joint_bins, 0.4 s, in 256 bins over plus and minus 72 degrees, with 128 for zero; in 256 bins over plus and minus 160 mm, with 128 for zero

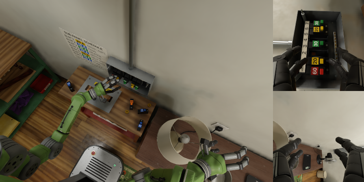R joints 41 7 62 99 43 -121 66, 482 -539 1368, 72 -61 -33, -4 -51 86, 90, tips 18 -53 146, 18 53 147, -18 53 147, -18 -53 147. L joints 1 -13 30 89 80 -43 -53, 640 60 1089, 83 -56 1, 1 0 -100, 90, tips 18 53 146, 18 -53 146, -18 -38 148, -18 37 148. Torso joints 762. Base. Camera 296 -211 1972, 36 14 -92, 45 -89 4

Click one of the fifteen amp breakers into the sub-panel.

127 129 127 128 127 129 128 184 128 128 128 128 128 128 128 128 128 128 128 128 128 119 129 137 127 128 129 183 128 128 128 128 128 128 128 116 127 128 141 127 128 128 128 128
